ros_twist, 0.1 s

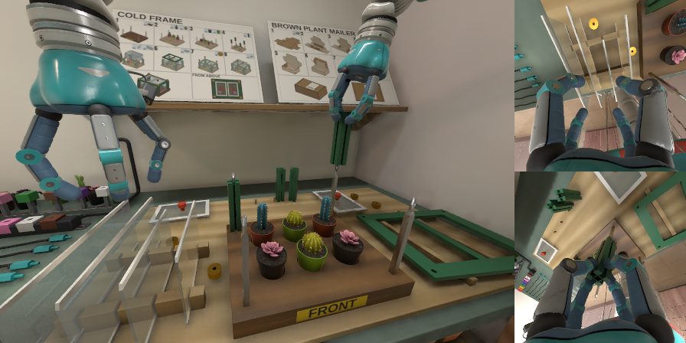R 486 -279 1114, 8 22 -97, -100 3 -7, 17, tips 0 -15 123, 16 0 123, 0 15 123, -15 0 123. L 392 98 1040, 0 0 -100, 48 -88 0, 61, tips 0 38 123, 37 0 123, 0 -37 123, -37 0 123. Base. Camera 167 -21 1110, 93 -22 -29, -23 -97 0

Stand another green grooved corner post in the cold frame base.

right_twist: {linear: {x: 0.000, y: 0.000, z: -0.018}, angular: {x: 0.04, y: 0.00, z: -0.02}}
right_gripper: {position: 0.002}
right_thumb: {thumb_x: 0.000, thumb_y: 0.000, thumb_z: 0.000}
right_index: {index_x: 0.000, index_y: 0.000, index_z: 0.000}
right_middle: {middle_x: 0.000, middle_y: 0.000, middle_z: 0.000}
right_ring: {ring_x: 0.000, ring_y: 0.000, ring_z: 0.000}
left_twist: {linear: {x: 0.000, y: 0.000, z: 0.000}, angular: {x: 0.00, y: 0.00, z: 0.00}}
left_gripper: {position: 0.062}
left_thumb: {thumb_x: 0.000, thumb_y: 0.000, thumb_z: 0.000}
left_index: {index_x: 0.000, index_y: 0.000, index_z: 0.000}
left_middle: {middle_x: 0.000, middle_y: 0.000, middle_z: 0.000}
left_ring: {ring_x: 0.000, ring_y: 0.000, ring_z: 0.000}
cmd_vel: {linear: {x: 0.000, y: 0.000}, angular: {z: 0.00}}
